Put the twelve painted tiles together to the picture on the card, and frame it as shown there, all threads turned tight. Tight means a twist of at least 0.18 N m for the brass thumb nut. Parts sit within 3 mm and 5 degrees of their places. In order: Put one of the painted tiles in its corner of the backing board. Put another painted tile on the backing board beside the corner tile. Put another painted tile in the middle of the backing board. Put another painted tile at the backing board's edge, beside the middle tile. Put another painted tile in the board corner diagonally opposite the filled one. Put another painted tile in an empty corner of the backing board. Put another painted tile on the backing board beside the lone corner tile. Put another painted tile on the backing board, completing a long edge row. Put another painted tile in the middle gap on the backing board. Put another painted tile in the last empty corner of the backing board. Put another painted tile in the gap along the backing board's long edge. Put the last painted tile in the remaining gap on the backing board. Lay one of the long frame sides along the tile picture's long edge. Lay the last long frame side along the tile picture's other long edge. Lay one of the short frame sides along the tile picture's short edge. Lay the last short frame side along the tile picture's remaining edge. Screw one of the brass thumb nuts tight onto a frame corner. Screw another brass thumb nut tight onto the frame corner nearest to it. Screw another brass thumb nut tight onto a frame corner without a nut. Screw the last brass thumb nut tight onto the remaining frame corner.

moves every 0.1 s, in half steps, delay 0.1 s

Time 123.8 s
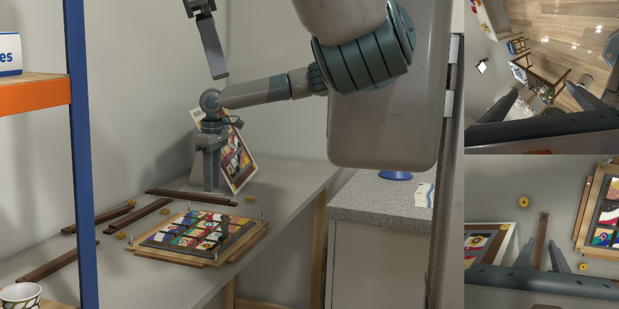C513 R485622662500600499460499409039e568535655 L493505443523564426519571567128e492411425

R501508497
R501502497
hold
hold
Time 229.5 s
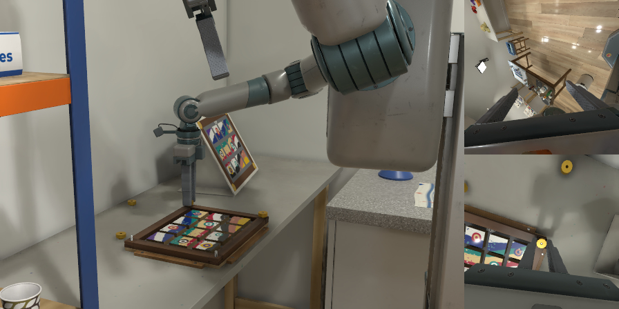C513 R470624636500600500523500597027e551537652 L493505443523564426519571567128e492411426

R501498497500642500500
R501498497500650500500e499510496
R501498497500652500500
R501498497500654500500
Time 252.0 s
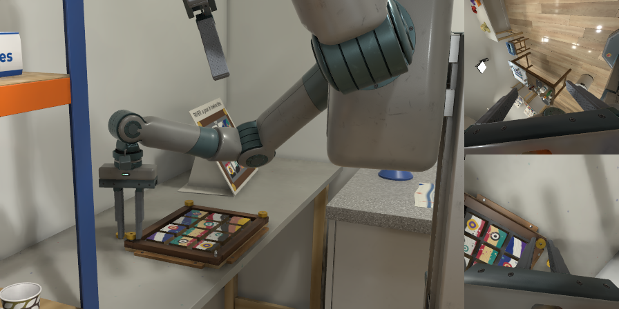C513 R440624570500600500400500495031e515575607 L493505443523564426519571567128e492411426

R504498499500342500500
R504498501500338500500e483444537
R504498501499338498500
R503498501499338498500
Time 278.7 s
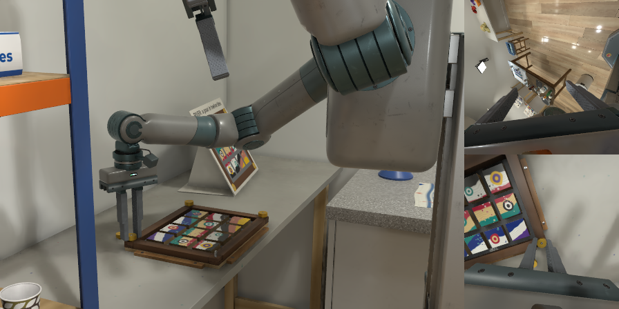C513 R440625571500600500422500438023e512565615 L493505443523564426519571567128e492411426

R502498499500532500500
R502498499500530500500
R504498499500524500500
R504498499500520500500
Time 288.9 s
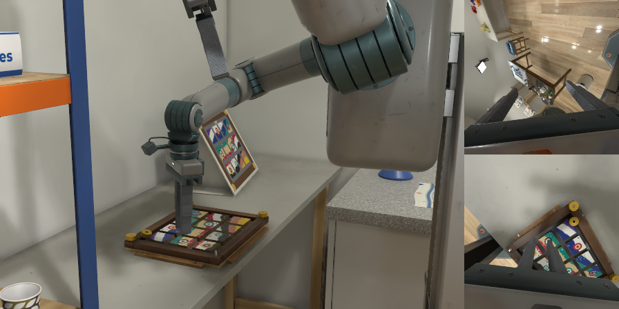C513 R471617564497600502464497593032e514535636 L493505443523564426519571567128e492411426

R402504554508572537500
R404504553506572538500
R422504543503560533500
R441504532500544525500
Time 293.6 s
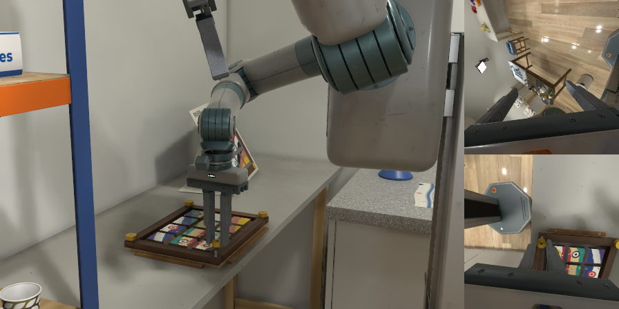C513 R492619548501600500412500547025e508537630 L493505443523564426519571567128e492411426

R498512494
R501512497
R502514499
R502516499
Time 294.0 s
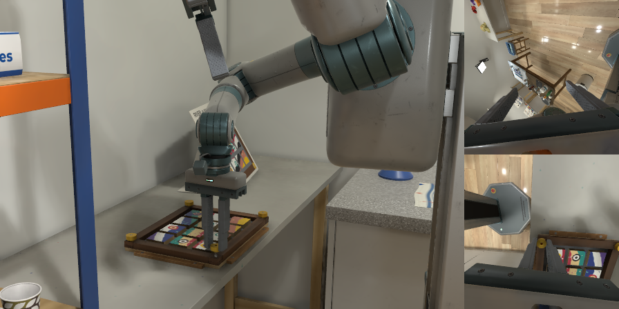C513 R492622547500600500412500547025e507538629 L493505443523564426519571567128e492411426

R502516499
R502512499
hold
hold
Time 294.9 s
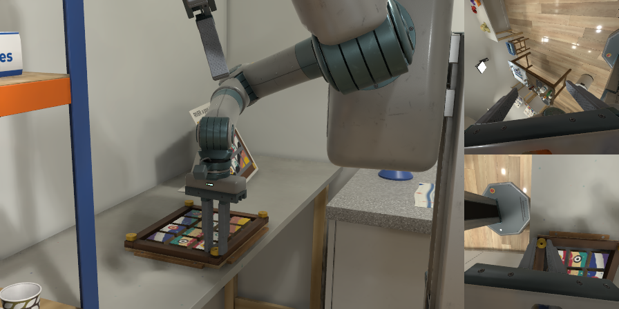C513 R492624547500600500412500548025e507540629 L493505443523564426519571567128e492411426

R502504499500634500500
R501504497500650500500
R501504497500656500500
R501504497501660502500
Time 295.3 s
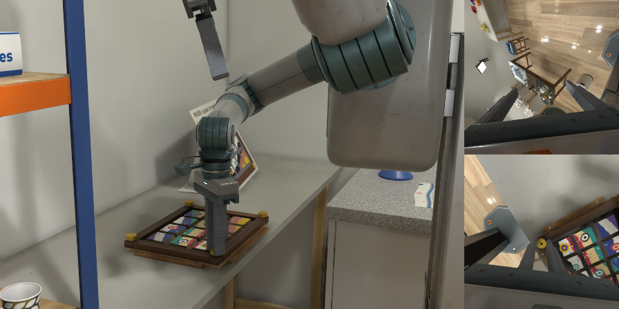C513 R492624547500600500462500592025e512547629 L493505443523564426519571567128e492411426

R501504497501660502500
R501504497501660502500
R501504497500660500500
R501504497500660500500
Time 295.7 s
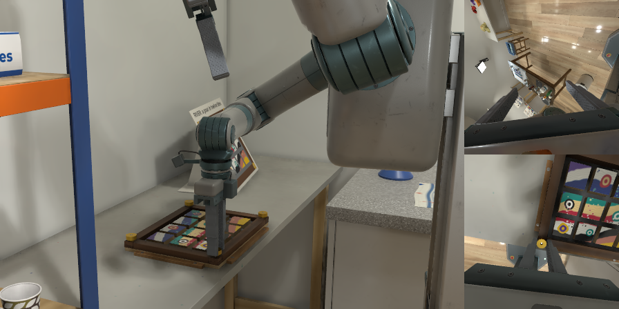C513 R492624548500600500545500589025e517556628 L493505443523564426519571567128e492411426

R501504497498660501500
R501504497500662500500
R501504497500662500500
R501504497500662500500
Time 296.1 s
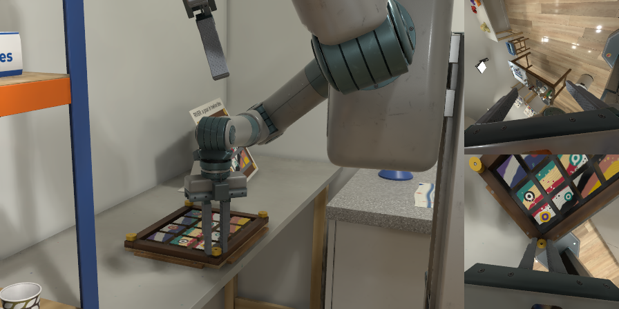C513 R492624548500600500594500533025e523565625 L493505443523564426519571568128e492411426

R501504497500660500500
R501504497500660500500e550570460
R501504497500660500500
R501504497501660502500
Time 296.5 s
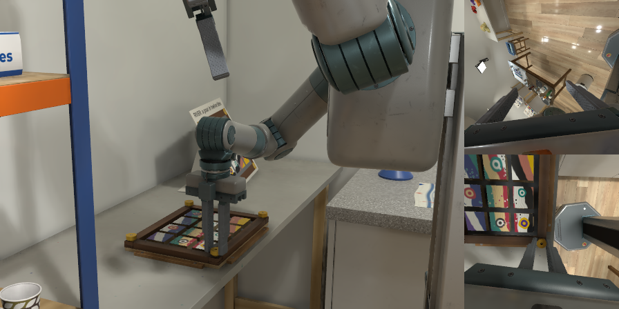C513 R492624548501600500580500440025e530575620 L493505443523564426519571568128e492411426

R501504497501660502500
R501504497500658500500e538554456
R501504497498658501500e525534473
R501504497500656500500e513516487
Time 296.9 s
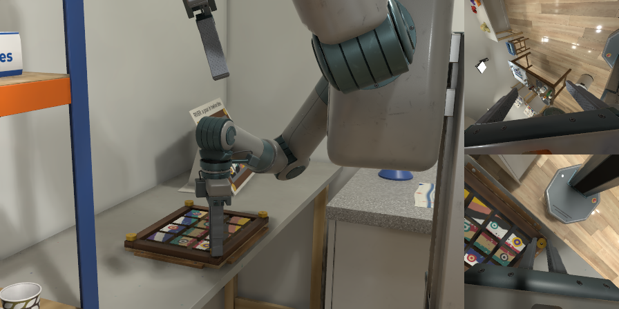C513 R492624548500600500506500400025e537585612 L493505443523564426519571567128e492411426

R501504497500654500500e507508496
R502504499500642500500e504502499
R501504497500626500500e501500504
R501504497500566500500e477466533
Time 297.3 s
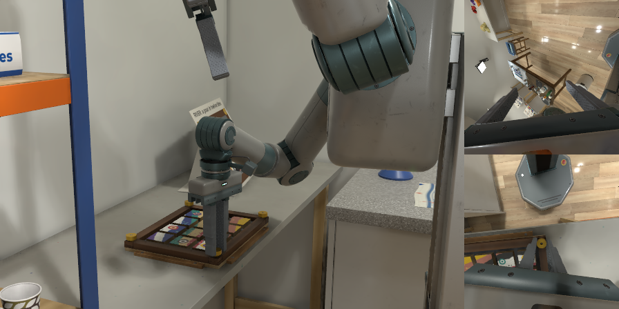C513 R492624547500600500431500428025e538587611 L493505443523564426519571568128e492411426

R499504498500492500510e449424563
R501506497500424500507e436404574
R502504499500380500500
R504500501498354501500
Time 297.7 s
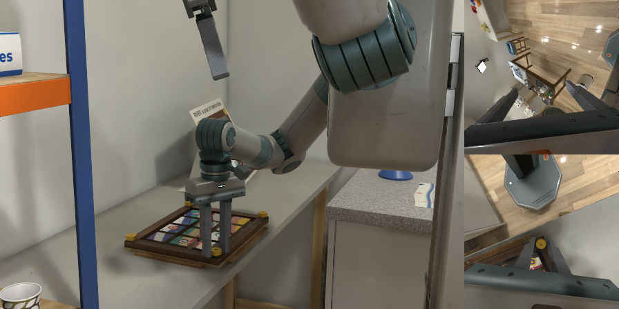C513 R492624547500600500418500443035e533579617 L493505443523564426519571567128e492411426

R504496501497344499500
R504496501499340498500
R503498501500340500500e456432527
R500498500500338500500
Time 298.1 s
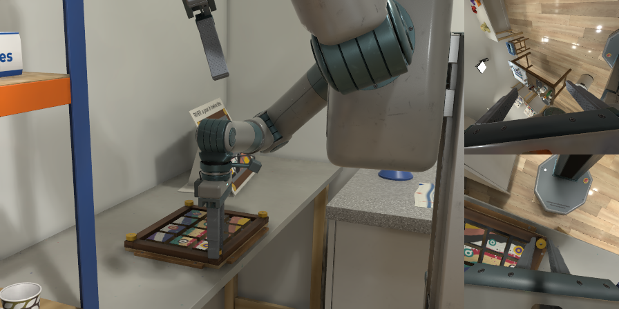C513 R492625547500600500492500400032e525568624 L493505443523564426519571567128e492411426

R500498500500338500500
R502498499499338498500
R502498499499340498500
R502498499500340500500
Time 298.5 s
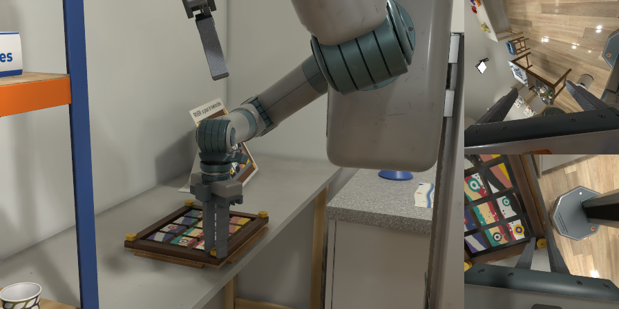C513 R492625547500600500572500431032e519558627 L493505443523564426519571567128e492411426

R502498499500338500500
R502498499500338500500e460436505
R502498499500338500500
R502498499500338500500
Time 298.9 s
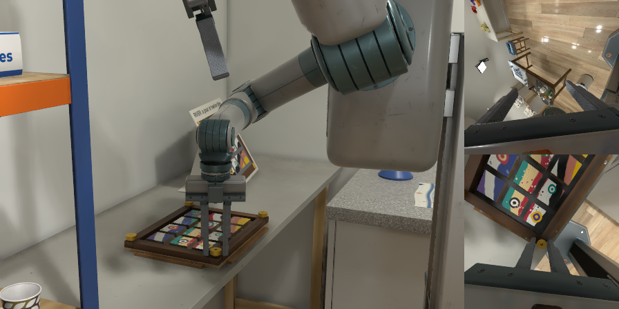C513 R492625547500600500599500512032e513549629 L493505443523564426519571567128e492411426

R502498499500338500500
R502498499500338500500
R502498499500338500500
R502498499500340500500
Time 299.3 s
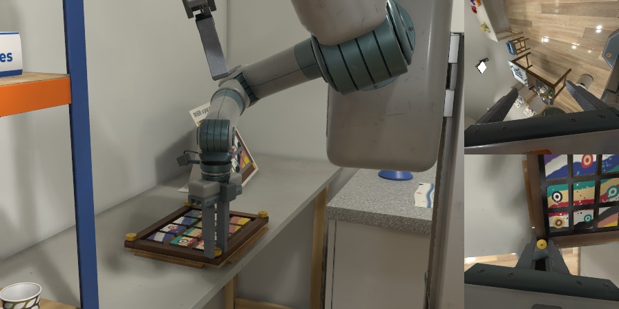C513 R492625547500600500553500585032e507539628 L493505443523564426519571567128e492411426

R502498499500340500500
R501498497500338500500
R502498499500340500500
R502498499500350500500
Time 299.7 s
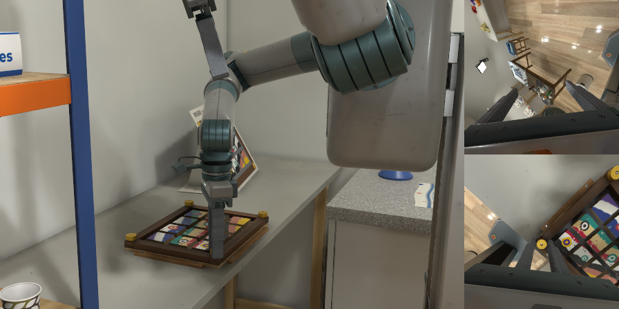C513 R492625547499600500468500595032e501529627 L493505443523564426519571567128e492411426

R502498499499370498497
R502498499499432498497
R502498499500506500471
R504498499500578500500
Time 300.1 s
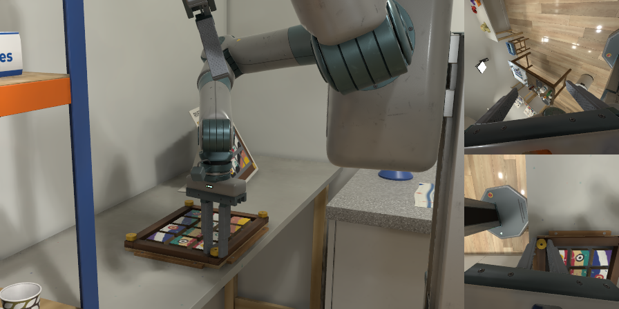C513 R492625547500600500414500551029e496521624 L493505443523564426519571567128e492411426

R502498499500622500500
R502498499500646500500
R502498499500656500500
R504498499500660500500
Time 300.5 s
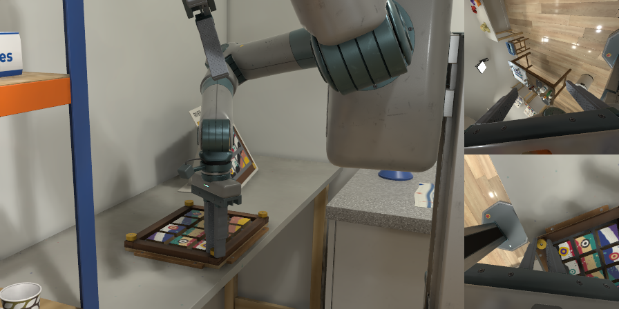C513 R492625547500600500442500581023e500527626 L493505443523564426519571567128e492411426

R504498499500662500500
R504498499500662500500e535556509
R503498497500662500500
R503498497500662500500
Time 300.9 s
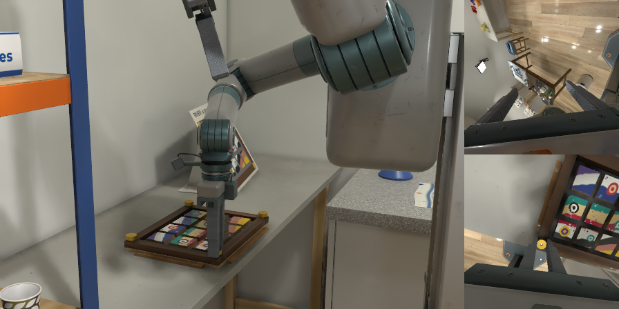C513 R492625548500600500536500593023e506537628 L493505443523564426519571568128e492411426

R501498497500662500500
R501498497500662500500
R501498497500662500500
R501498497500662500500
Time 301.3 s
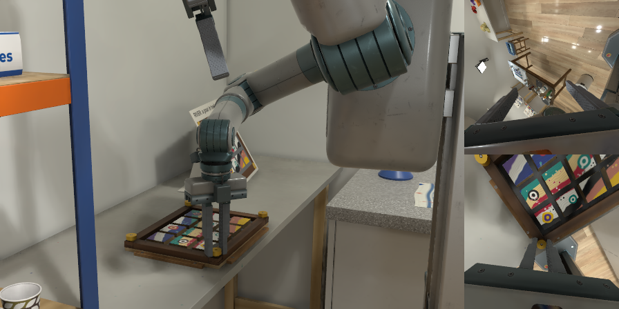C513 R492625548500600500595500531023e511546629 L493505443523564426519571567128e492411426

R501498497500662500500e536554494
R501498497500662500500
R501498497500662500500
R501498497500662500500
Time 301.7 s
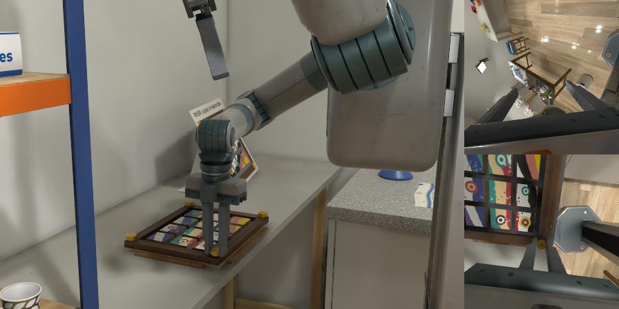C513 R492625548500600500584500446023e517556628 L493505443523564426519571568128e492411426

R501498497500662500500
R499498498500662500500
R499498498500662500500e537556479
R499498498501662502500
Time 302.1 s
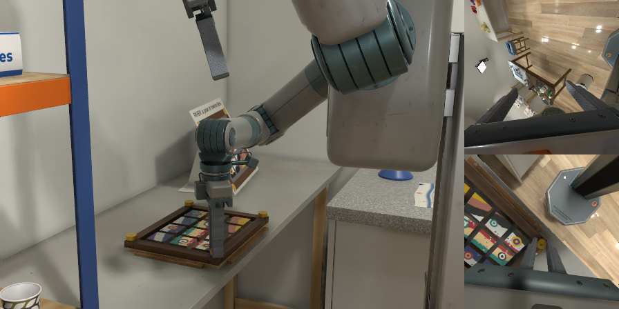C513 R492625547501600500523500403023e524565625 L493505443523564426519571567128e492411426

R499496498501660502500
R500496500501650502500e520530485
R500496500500634500500e497494503
R500496500500596500500e483476512
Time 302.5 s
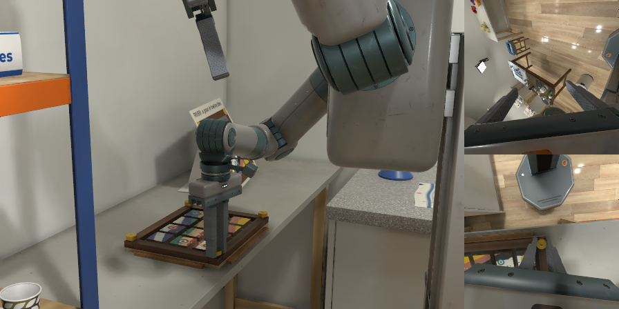C513 R492625547500600500431500427023e530574621 L493505443523564426519571567128e492411426

hold
R500496500500524500500
hold
hold
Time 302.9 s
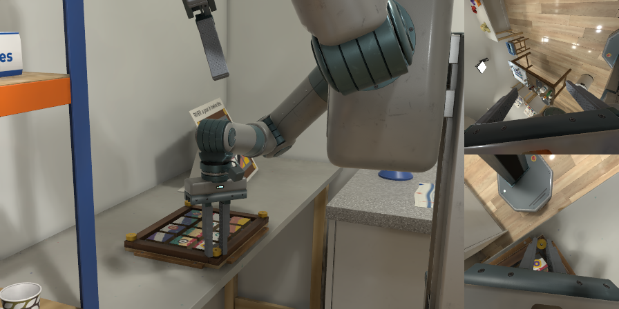C513 R492625547500600499408500461023e528572623 L493505443523564426519571567128e492411426

hold
R500496500501466502510
R500496500501428502508
R502498499500388500500e468452519
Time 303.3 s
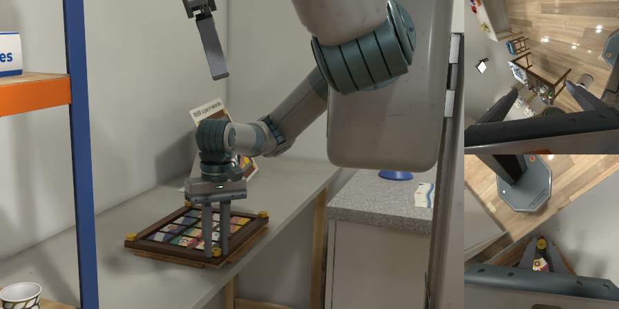C513 R492625547500600500409500459034e528571623 L493505443523564426519571567128e492411426

R504500499502362499500
R504498499500348500500
R504498499500342500500
R504498499500340500500e459436516
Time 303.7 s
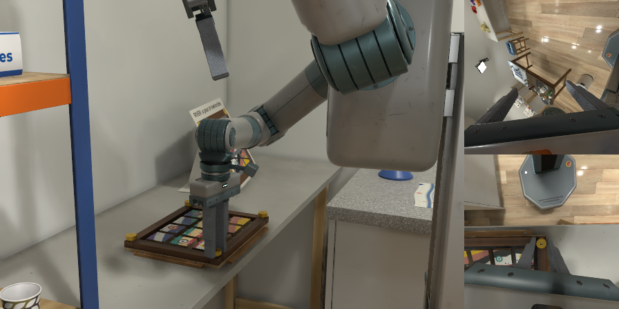C513 R492625547500600500454500411031e523564626 L493505443523564426519571567128e492411426

R502498499500338500500
R502498499500338500500
R503498501502338499500
R503498501502340499500
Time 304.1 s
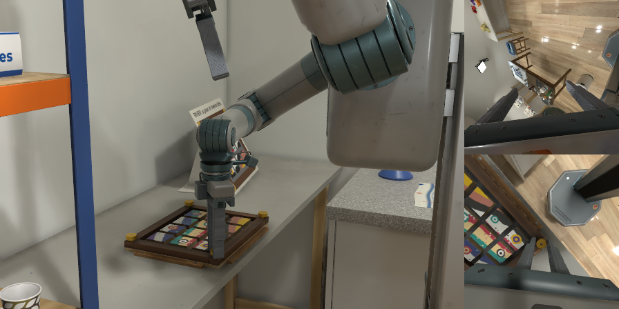C513 R492625547500600500540500408031e517554628 L493505443523564426519571567128e492411426

R502498499500340500500e458436501
R502498499500338500500
R502498499500338500500
R502498499500338500500
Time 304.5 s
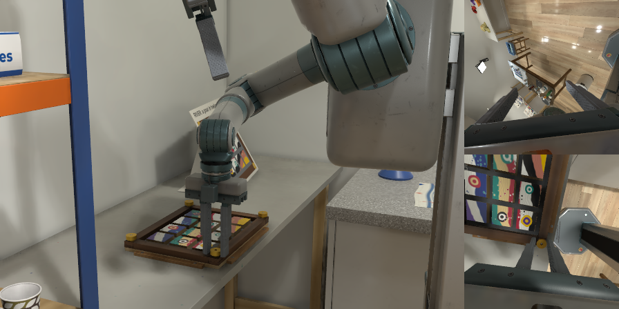C513 R492625547500600500592500462031e510545629 L493505443523564426519571567128e492411426

R502498499500338500500
R502498499500338500500
R502498499500338500500
R502498499500338500500
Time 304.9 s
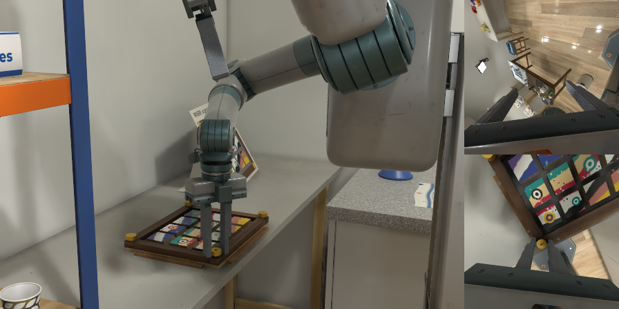C513 R492625547500600500582500557031e505535628 L493505443523564426519571567128e492411426

R502498499500338500500e457430479
R502498499500340500500
R502496499500340500500
R502496499500340500500
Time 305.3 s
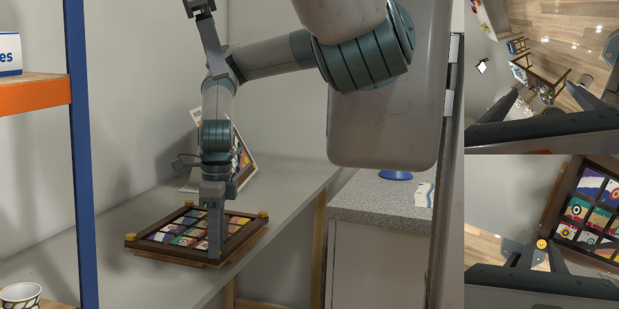C513 R492625547500600500507500600031e498525625 L493505443523564426519571567128e492411426

R502496499500340500500
R502498499500352500500e476458479
R502498499500378500500e484472484
R502500499500448500500
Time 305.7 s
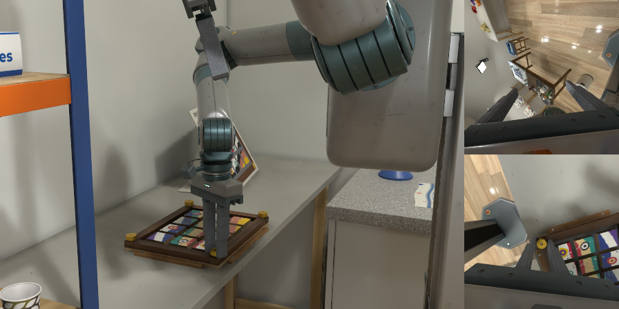C513 R492625547500600500429500570031e492515621 L493505443523564426519571567128e492411426

R502498499500522500469
R502498499500588500500
R502498499502628499500
R502500499500650500500
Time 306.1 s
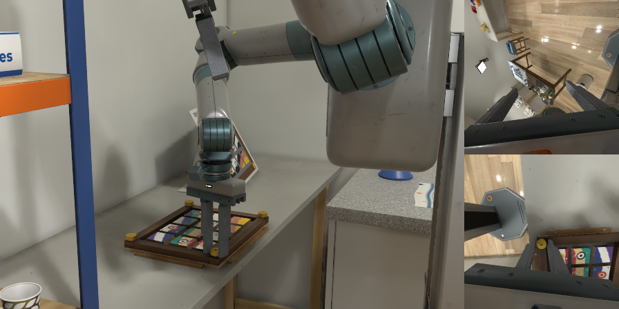C513 R492625547500600500419500559031e493516622 L493505443523564426519571567128e492411426

R502500499500658500500
R503500501500660500500
R502498499500660500500
R502498499500662500500
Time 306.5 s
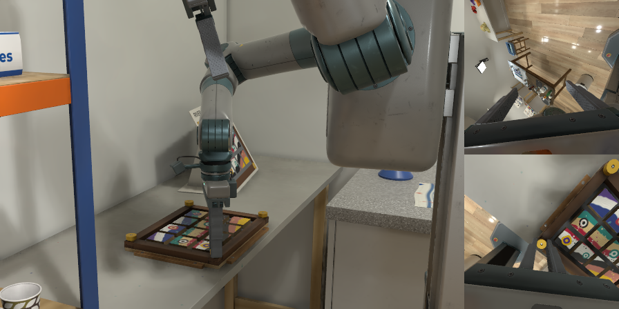C513 R492625547500600500497500600023e499527626 L493505443523564426519571568128e492411426

R502498499500662500500
R502498499502662499500
R502498499502662499500
R502498499500662500500
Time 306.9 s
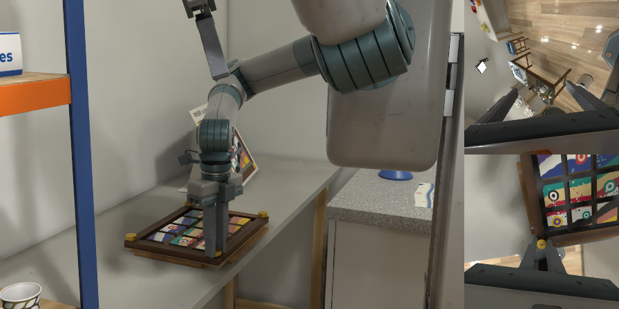C513 R492625547500600500575500566023e506537628 L493505443523564426519571568128e492411426

R502498499500662500500
R502498499500662500500e535554499
R502498499500662500500
R501498497500662500500
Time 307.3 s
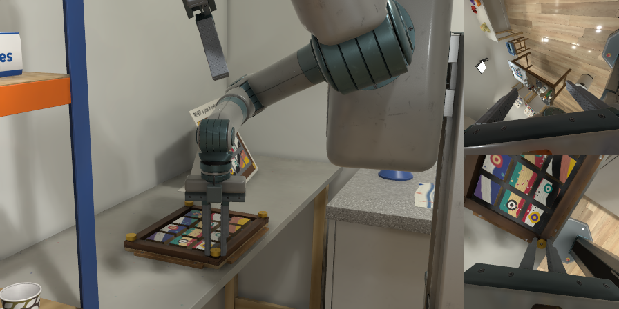C513 R492625547500600500599500483023e512547629 L493505443523564426519571568128e492411426

R501498497500662500500
R501498497500662500500
R501498497500662500500e536556488
R502498499500662500500
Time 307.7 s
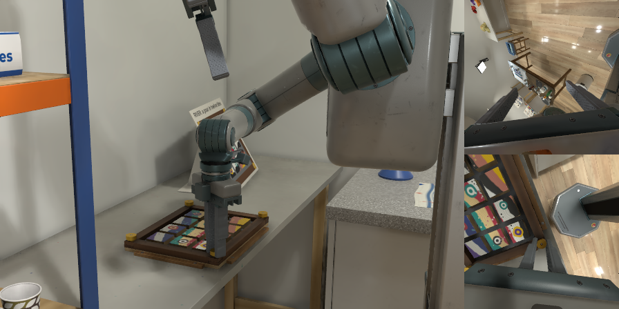C513 R492625547500600500558500419023e518557628 L493505443523564426519571567128e492411426

R502498499500662500500
R502498499500662500500
R502498499500658500500e534552480
R502498499500646500500e519528487
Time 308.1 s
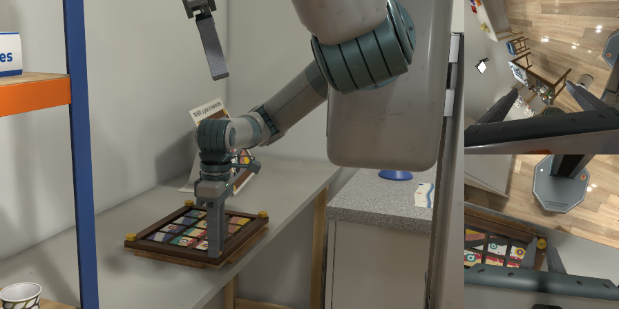C513 R492625547500600500463500407023e524566625 L493505443523564426519571568128e492411426

R502498499500622500500
R502498499500554500500
R502498499500478500510e486480509
R502498499500412500508
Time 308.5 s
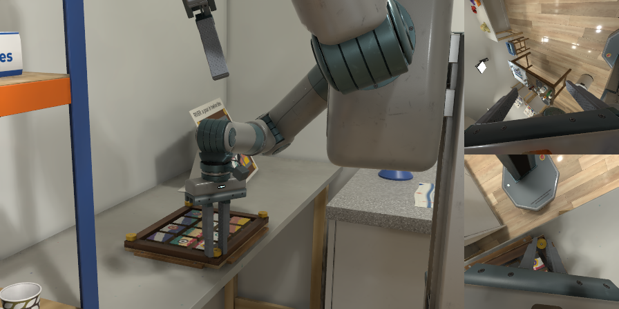C513 R492625547500600500413500450023e527570623 L493505443523564426519571568128e492411426

R502498499500372500500
R502498499500352500500
R502498499500342500500e458438518
R502498499500340500500
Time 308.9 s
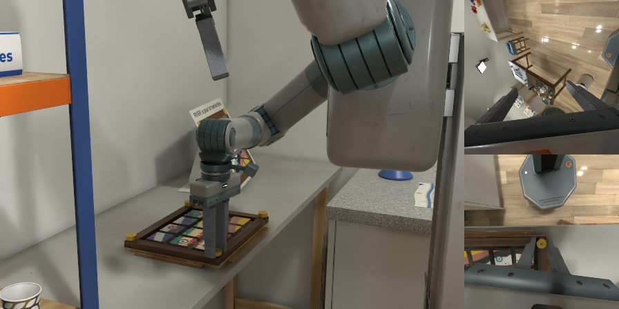C513 R492625547500600500454500411031e523564626 L493505443523564426519571567128e492411426

R502498499500338500500
R502496499500338500500
R502498499500338500500e460436507
R502498499502340499500
